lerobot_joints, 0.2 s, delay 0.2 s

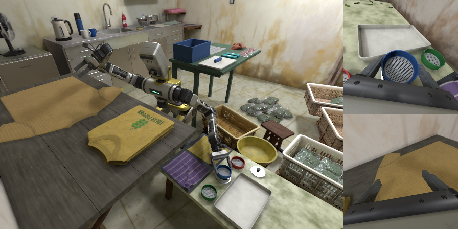R joints 130 33 -77 87 60 -106 -120, 514 -226 641, 81 -35 -46, -39 -92 1, 110. L joints -46 22 44 113 8 -33 -138, 233 622 65, 58 65 -49, 75 -67 0, 91. Torso joints 6. Base. Camera 1018 773 1003, -68 -47 -56, -56 83 -2
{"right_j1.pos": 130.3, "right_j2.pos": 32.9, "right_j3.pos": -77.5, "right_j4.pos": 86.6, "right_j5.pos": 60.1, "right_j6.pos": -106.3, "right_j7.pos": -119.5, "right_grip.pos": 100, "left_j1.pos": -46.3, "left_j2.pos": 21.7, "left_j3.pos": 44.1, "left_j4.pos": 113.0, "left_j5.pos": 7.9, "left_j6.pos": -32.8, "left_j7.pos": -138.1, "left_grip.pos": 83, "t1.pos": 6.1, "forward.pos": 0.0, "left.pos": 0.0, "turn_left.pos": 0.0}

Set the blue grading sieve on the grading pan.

{"right_j1.pos": 130.3, "right_j2.pos": 32.9, "right_j3.pos": -77.5, "right_j4.pos": 86.6, "right_j5.pos": 60.1, "right_j6.pos": -106.3, "right_j7.pos": -119.5, "right_grip.pos": 100, "left_j1.pos": -45.4, "left_j2.pos": 21.1, "left_j3.pos": 43.2, "left_j4.pos": 111.1, "left_j5.pos": 6.7, "left_j6.pos": -31.2, "left_j7.pos": -138.1, "left_grip.pos": 78, "t1.pos": 6.1, "forward.pos": 0.0, "left.pos": 0.0, "turn_left.pos": 0.0}
